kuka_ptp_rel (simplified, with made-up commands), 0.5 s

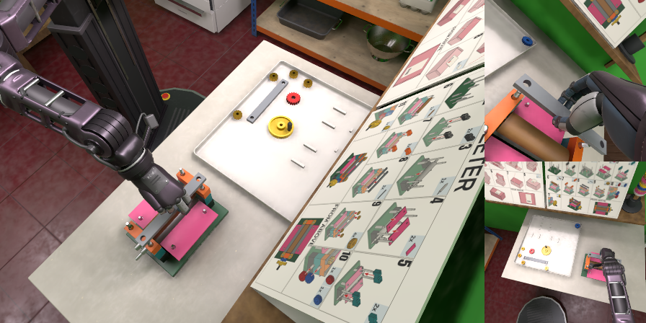R joints 82 98 -94 86 80 -42 20, 391 -589 171, 0 0 -100, 90 -44 0, 17, tips 12 25 104, 19 54 105, 5 54 105, -8 35 47, -18 35 42. Torso joints 674. Base. Camera 602 -804 802, -14 46 -88, 98 21 -4

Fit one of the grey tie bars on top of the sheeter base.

PTP_REL {A1 -0.43, A2 -0.30, A3 -0.47, A4 -0.21, A5 -0.13, A6 0.86, A7 0.38}
GRIP(2.6)
